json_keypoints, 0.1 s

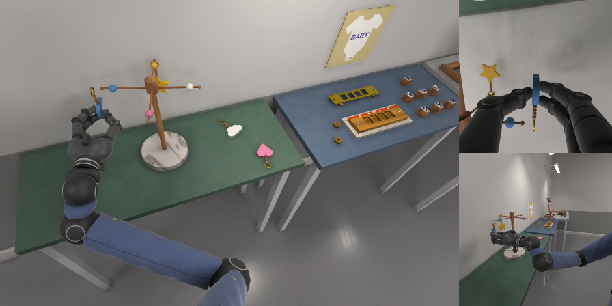R 745 203 236, 95 32 -5, -32 95 2, 7, tips 0 -15 176, 15 14 178, -15 15 178. Base. Camera 247 -264 862, 59 7 -80, 21 -98 6
{"arm": {"points": [631.0, 165.2, 241.6, 749.0, 190.4, 235.8, 740.4, 216.1, 236.3], "thumb": [0.0, -15.1, 176.2], "index": [15.2, 14.2, 178.2], "middle": [-15.2, 14.9, 177.9]}, "base": [0.0, 0.0, 0.000]}

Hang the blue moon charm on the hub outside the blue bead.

{"arm": {"points": [637.8, 161.9, 242.1, 754.5, 191.4, 237.1, 748.0, 210.3, 237.5], "thumb": [0.0, -3.8, 171.6], "index": [15.2, 5.7, 174.7], "middle": [-15.2, 6.4, 174.5]}, "base": [0.0, 0.1, 0.001]}
